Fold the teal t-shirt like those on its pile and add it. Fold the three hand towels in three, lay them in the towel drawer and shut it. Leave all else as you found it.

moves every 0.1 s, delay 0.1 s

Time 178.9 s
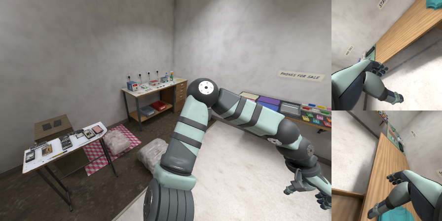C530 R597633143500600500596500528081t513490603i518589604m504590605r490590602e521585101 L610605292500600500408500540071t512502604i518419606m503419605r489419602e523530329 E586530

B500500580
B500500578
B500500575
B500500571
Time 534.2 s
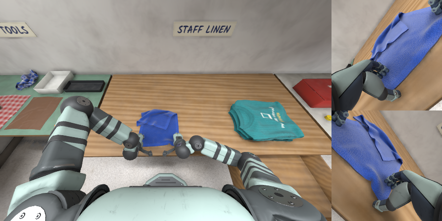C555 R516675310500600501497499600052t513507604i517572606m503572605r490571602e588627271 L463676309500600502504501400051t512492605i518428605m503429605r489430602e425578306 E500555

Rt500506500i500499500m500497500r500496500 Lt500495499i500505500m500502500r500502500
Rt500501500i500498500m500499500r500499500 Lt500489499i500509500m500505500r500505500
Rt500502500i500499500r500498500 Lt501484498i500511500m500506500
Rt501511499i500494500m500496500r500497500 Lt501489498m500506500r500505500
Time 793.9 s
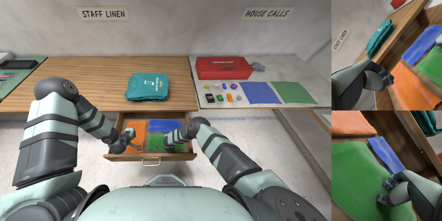C555 R503713326500600497498503600022t513522605i518556605m504556605r490557602e535602300 L451668317500600509501509400000t512464604i518457606m503459605r490458602e425557305 E500555

R501496498t500498500i500504501m500504502r500503501
R500494499t500496500i500505501m500505501r500504501
R500492500i500505501m500505501r500504501
R501492500i500505500m500505500r500503500
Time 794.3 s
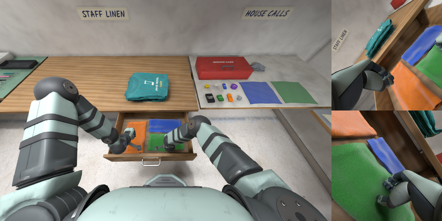C555 R503711326500600497498503600028t512519604i518560606m504560606r490561603e535601300 L451668317500600509501509400000t512464604i518457606m503459605r490458602e425557304 E500555

R502490499i500501500m500502500r500501499
R504484499t500498500i500500499m500501499r500501499
R507478500t500497501i500500499r500501500
R509475501t500497501i500502500m500501500r500502500
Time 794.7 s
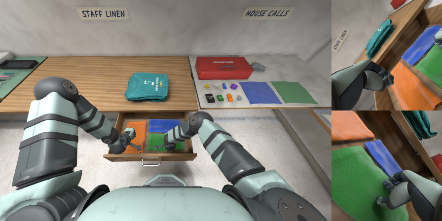C555 R504706326500600497498503600033t512517604i518562605m504563606r490563602e536597302 L451668317500600509501509400000t512464604i518457606m503459605r490458602e425557304 E500555

R510474500m500501500r500502500
R510475500t501497500i500503501m500503500r500503500
R509475500t501499500i500501500m500501500r500501500
R509475501t500497500i500503500m500503500r500503500
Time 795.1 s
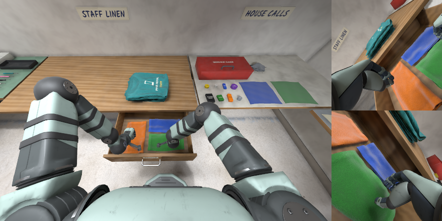C555 R508695326500600497498503600039t513514605i518565606m504565605r490565602e540587306 L451668317500600509501509400000t512464604i518457606m503459605r490458602e425557304 E500555

R510475500t500499500i500501500m500501500r500501500
R517476500t500496500i500503500m500504500r500504500
R523478500501500500500t500499500i500501500m500501500r500501500
R526479500t500496500i500503500m500504500r500504500
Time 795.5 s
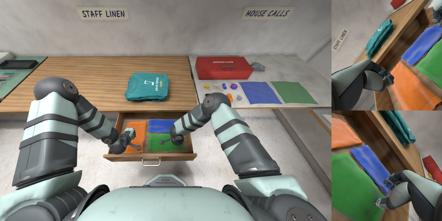C555 R514685327500600497498503600044t513511605i518568606m504568606r489568602e545577309 L451668317500600509501509400000t512464604i518457606m503459605r490458602e425557304 E500555

R526479500501500500500t500499500i500501500m500501500r500501500e525480502
R525479500t500496500i500504500m500504500r500504500e523480501
R525479500501500500500t500498500i500501500m500501500r500501500e522479499
R526479500t500495500i500504500m500504500r500504500
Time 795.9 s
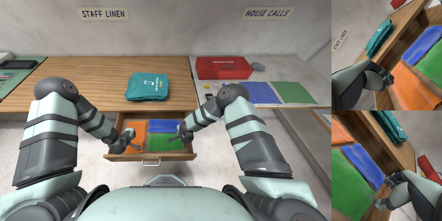C555 R526675327500600499498501600050t512508605i518571606m504571606r489571602e557565309 L451668317500600509501509400000t512464604i518457606m503459605r490458602e425557304 E500555

R526479500501500500500t500498500i500502500m500502500r500502500
R526479500t500495500i500505500m500505500r500505500
R524480500
R515488499
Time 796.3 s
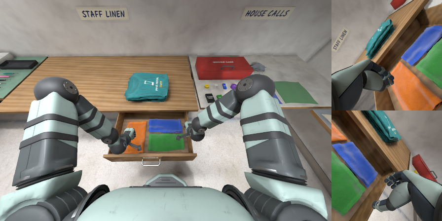C555 R537666328500600500498500600059t512504605i518575606m504575606r489576602e567555306 L451668317500600509501509400000t512464604i518457606m503459605r490458602e425557304 E500555

R505496499
hold
R499499500501500500500
R500499499
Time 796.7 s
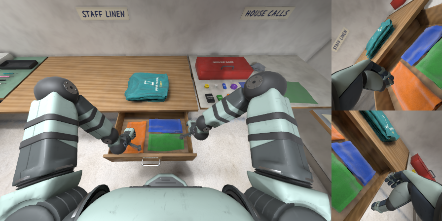C555 R538665328500600499498500600061t512503605i518576606m504576605r489576602e569554306 L451668317500600509501509400000t512464604i518457606m503459605r490458602e425557304 E500555

hold
hold
hold
L500502491497500500500
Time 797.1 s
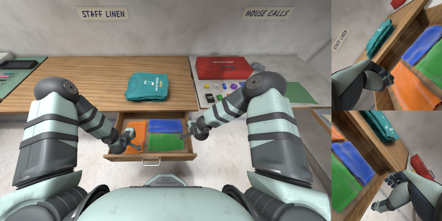C555 R538665328500600500498500600061t512502605i518576606m504576605r489576602e569554306 L451668317500600509501509400000t512464604i518457606m503459605r490458602e425557304 E500555

L500505483494500500500
L500506479493500500500
L500505479492500500500
L500505480492500500500
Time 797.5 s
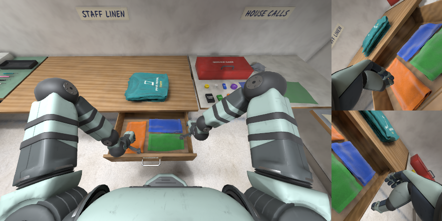C555 R538665328500600500498500600061t512502605i518576606m504576605r489576602e569554306 L451670310500600500501500400000t512464604i518457606m503459605r490458602e424558304 E500555

L500506480492500500500
L500506480493500500500e498506500
L500505480493500500500
L500505479494500500500
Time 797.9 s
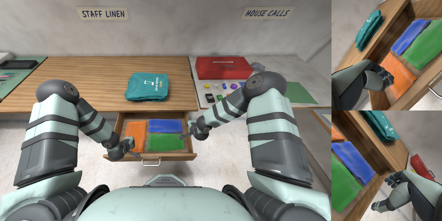C555 R538665328500600500498500600061t512502605i518576606m504576605r489576602e569554306 L451672301500599489501489401000t512464604i518457606m503459605r490458602e424560304 E500555

L500505478495500500500
L500506478496500500500
L501506478496500500500
L501506478496500500500
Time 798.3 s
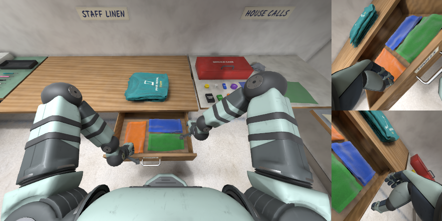C555 R538665328500600500498500600061t512502605i518576606m504576605r489576602e569554306 L451674292500598482501482402000t512464604i518457606m503459605r490458602e424563305 E500555

L501505478496500500500
L500505478496500500500
L500506479497500500500
L501508485501500500500
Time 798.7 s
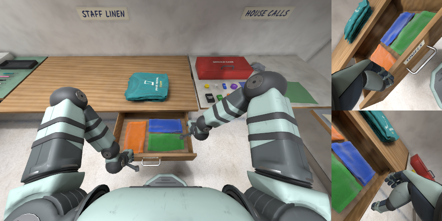C555 R538665328500600500498500600061t512502605i518576606m504576605r489576602e569554306 L451677282500597475501475403000t512464604i518457606m503459605r490458602e425570306 E500555

L501509490505500500500e507519502
Re499500501 L500510492507500500500e530519507
L499510494507500501500e551518510
L500509495508500501500e554521506
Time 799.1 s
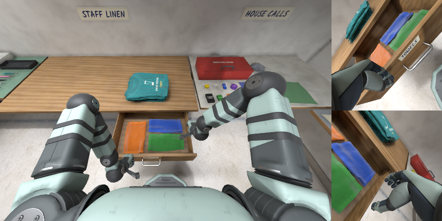C555 R538665328500600500498500600061t512502605i518576606m504576605r489576602e569554306 L451682279500598482501482402000t512464604i518457606m503459605r490458602e431576307 E500555

L501509495508500500500t500497499e544525500
L500510494508500500500e529527496
L499510494508500500500
L499511496508500500500
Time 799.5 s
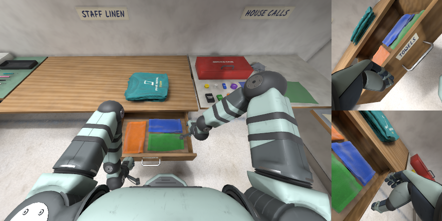C555 R538665328500600500498500600061t512502605i518576606m504576605r489576602e568554306 L451686277500600495501495400000t512464604i518457605m503459605r490458602e451590307 E500555

L500514498508500500500
L500515499508500500500
L500515499508500500500
L500514499508500500500
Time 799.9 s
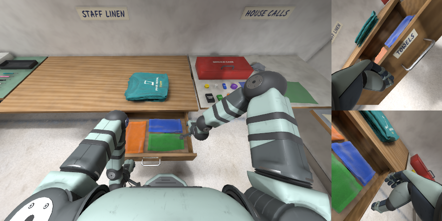C555 R538665328500600500498500600061t512502605i518576606m504576605r489576602e568554306 L451692277500600507501507400000t512464604i518457605m503459605r490458602e452600303 E500555

L500514499508500500500
L499515499508500500500
L499515499508500500500
L500515500508500500500
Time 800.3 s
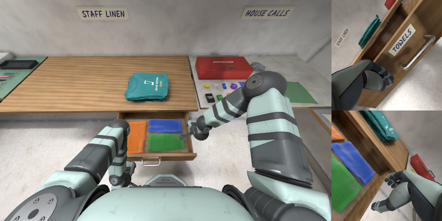C555 R538665328500600500498500600061t512502605i518576606m504576605r489576602e568554306 L451698277500598518501518402000t512464604i518457605m503459605r490458602e452607300 E500555

L500514500508500500500
L500508499
hold
hold
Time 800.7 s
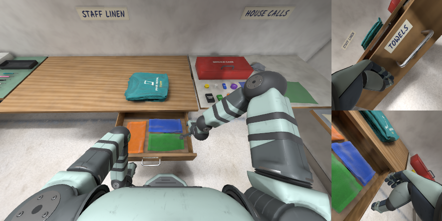C555 R538665328500600500498500600061t512502605i518576606m504576605r489576602e568554306 L451702278500597526501526403000t512464604i518457605m503459605r490458602e451615296 E500555

L500500503501500500500
L500501506502500500500
L500501507502500500500
L500500506502500500500
L500500506502500500500
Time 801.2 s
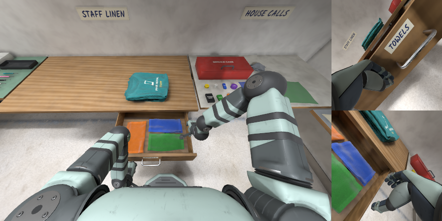C555 R538665328500600500498500600061t512502605i518576606m504576605r489576602e568554306 L451703280500596528501528404000t512464604i518457605m503459605r490458602e451614296 E500555

L500500507502500500500
L500500507502500500500
L499500507502500500500
L499500507502500500500
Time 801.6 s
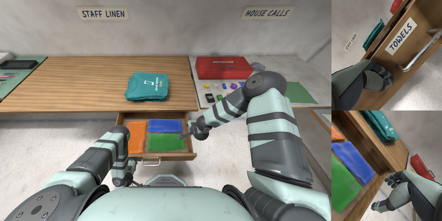C555 R538665328500600500498500600061t512502605i518576606m504576605r489576602e568554306 L451703283500595531501531405000t512464604i518457605m503459605r490458602e451614296 E500555

L500500507502500501500
L500500509502500500500
L500501512502500500500t500496499
L500501517503500500500
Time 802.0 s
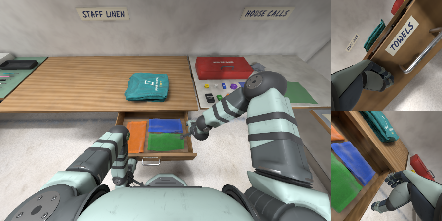C555 R538665328500600500498500600061t512502605i518576606m504576605r489576602e568554307 L451703286500594533501533406000t512465604i518458605m504463604r490458602e450614297 E500555

L499502521503500500500
L499502522503500500500
L499501522502500500500t500495498
L500501522502501500500
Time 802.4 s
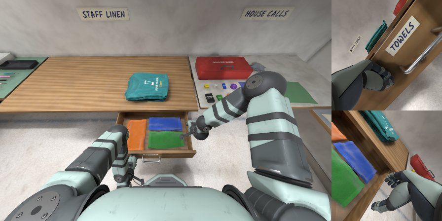C555 R538665329500600500498500600061t512502605i518576606m504576605r489576602e568554307 L451703292499593538502538407000t512466604i518458605m504463603r490458602e449613298 E500555

L500502523503501500500
L500501522503501499500t500496498m499495501
L500501522502500499500
L499501522502500500500
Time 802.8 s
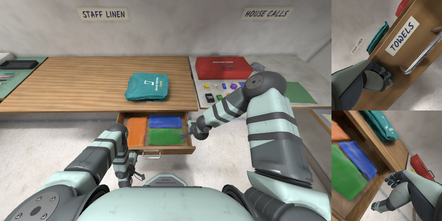C555 R538665328500600500498500600061t512502605i518576606m504576605r489576602e568554307 L451704298499591542501542409000t513466604i518458605m504463603r490458602e449612298 E500555

L499501522502500500500
L499501522502501500500
L499501522503501500500
L499502522503500500500m499495502
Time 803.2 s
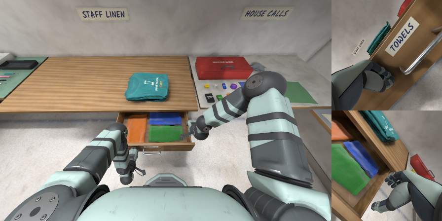C555 R538665328500600500498500600061t512502605i518576606m504576605r489576602e568554307 L451704305499589546501546411000t513466604i518458605m503463603r490458602e448611299 E500555

L499501522502500500500
L498501522502501500500
L498502522502501499500
L498502522502500499500
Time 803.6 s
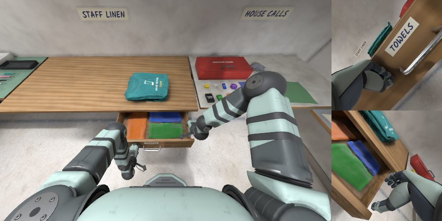C555 R538665328500600500498500600061t512502605i518576606m504576605r489576602e568554307 L451704312499586550501550414000t513466604i518458605m503463604r490458602e447611299 E500555

L498502522502500500500
L498502522502501500500
L498501522502501500500
L499501522502500500500
